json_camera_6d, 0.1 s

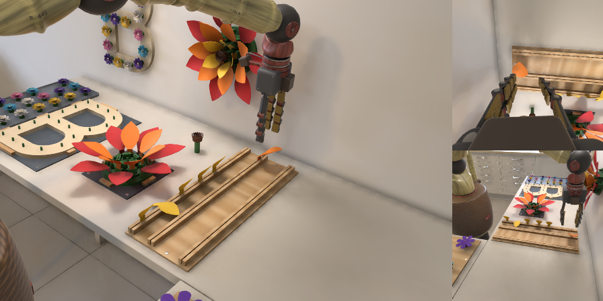R 103 -55 1116, -6 81 59, -50 48 -72, 54. Base. Camera 647, 6 -86 -51
{"arm": {"position": [0.103, -0.055, 1.116], "rotation": [0.861, 0.343, -0.375, -0.504, 0.482, -0.716], "gripper": 0.054}, "base": [0.000, 0.000, 0.000]}

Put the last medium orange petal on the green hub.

{"arm": {"position": [0.131, -0.044, 1.126], "rotation": [0.718, 0.431, -0.546, -0.695, 0.403, -0.595], "gripper": 0.054}, "base": [0.000, 0.000, 0.000]}
